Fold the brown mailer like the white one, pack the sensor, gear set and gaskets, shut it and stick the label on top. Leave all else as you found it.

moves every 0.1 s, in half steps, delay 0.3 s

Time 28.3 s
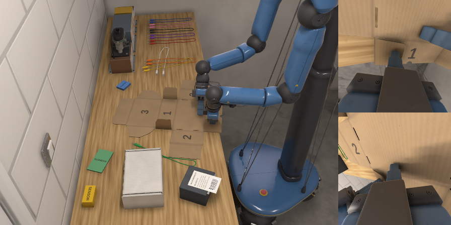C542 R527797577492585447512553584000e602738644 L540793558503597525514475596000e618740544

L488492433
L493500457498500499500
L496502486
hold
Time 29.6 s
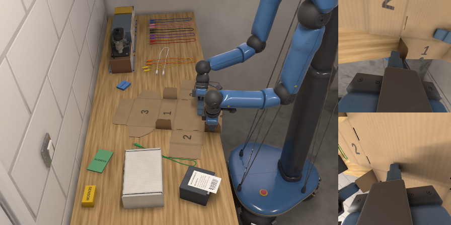C542 R527797577492585448512553584000e602738644 L538787541503597524514476596000e613739542

R471502502 L519424490482550524540
R465496505500500500500 L533418491479560529540
R465494505 L542430499479566529540
R465488505 L543470525476568530540
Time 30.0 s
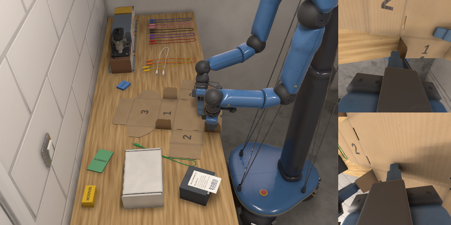C542 R526797577492585448512553584000e601738644 L538783541502598521522479595000e615739542

R469488505 L539512553476568530500
R469494505 L530540564478566531500
R466500506 L520556565478566531500
R465502505 L515562566478566531500
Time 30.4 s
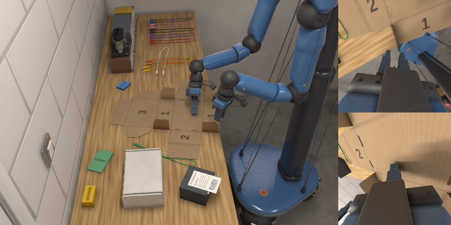C542 R518795578492585447512553584000e595737642 L546770542485599507567505574030e630740545

R463504504 L512564567478566531500
R465504505 L501568558479564529500
R470504504 L492566546482556527500
R480502502 L493542528490534517500
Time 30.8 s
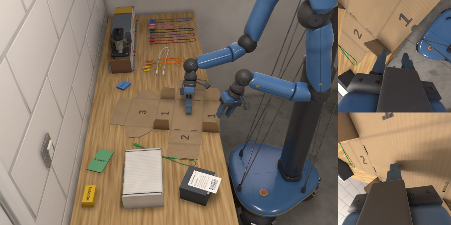C542 R511795579492585447512553584000e589735640 L552781556464593502590534529042e650736539

L498516511
hold
hold
L500500500500500500500
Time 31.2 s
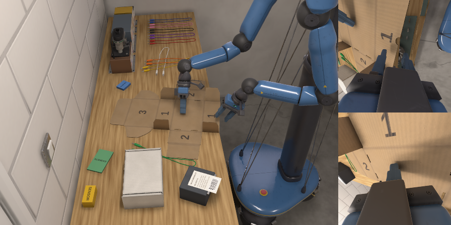C542 R505796580492585447512553584000e583732639 L551793566449586507585551488042e654734532

hold
R502500501 L500500500
hold
R502498501
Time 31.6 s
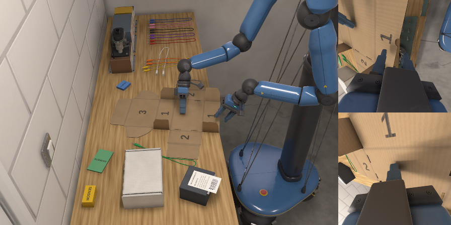C542 R505796580492585448512553584000e583732639 L551794566449586507585552488042e654734532

hold
hold
hold
R489502498 L483512502
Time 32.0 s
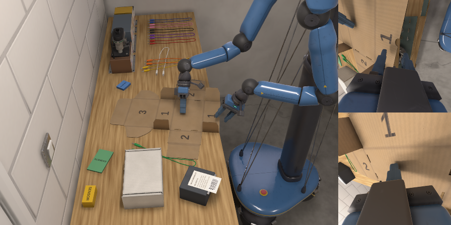C542 R505795580492585448512553584000e584732639 L551794566449586507585552488042e654734532

R480506498 L469522505
R486512501500498500500 L470522504
R495518501 L480518502
L487506502
R502514501 L493496500
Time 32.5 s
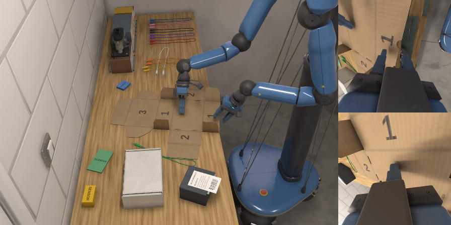C542 R503796580492585448512553584000e581731638 L548796567449586507585552488042e651735534

L493486500
L493478500500500500496
L493474500
L490472501500500500494
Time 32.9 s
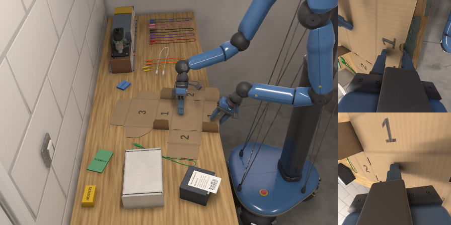C542 R502797580492584447511554584000e580731638 L545798567449586507585552488042e649736535

L486472501
L480468502502500501495
L476470505501500498500
L474472506499500495495
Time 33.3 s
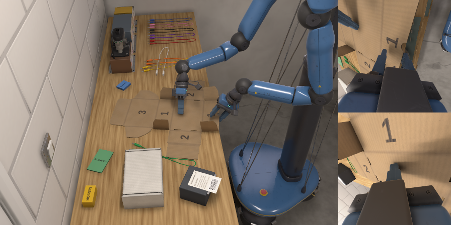C542 R502797580492584447511554584000e580731638 L544793567450586507585551488037e648736535

L471476506499500490500
L470480504499500486496
L470486504498500480500
L472492505498500476495
